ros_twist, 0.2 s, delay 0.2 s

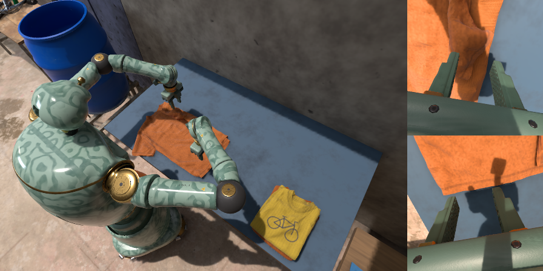R 395 -279 121, 0 0 -100, 100 1 0, 44. L 551 35 98, 0 0 -100, 100 2 0, 41. Base. Camera 73 -610 1020, 37 37 -85, 61 -79 -8

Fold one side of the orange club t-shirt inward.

right_twist: {linear: {x: 0.000, y: 0.000, z: 0.000}, angular: {x: 0.00, y: 0.00, z: 0.00}}
right_gripper: {position: 0.044}
left_twist: {linear: {x: 0.015, y: 0.024, z: -0.093}, angular: {x: 0.04, y: -0.01, z: -0.04}}
left_gripper: {position: 0.041}
cmd_vel: {linear: {x: 0.000, y: 0.000}, angular: {z: 0.00}}
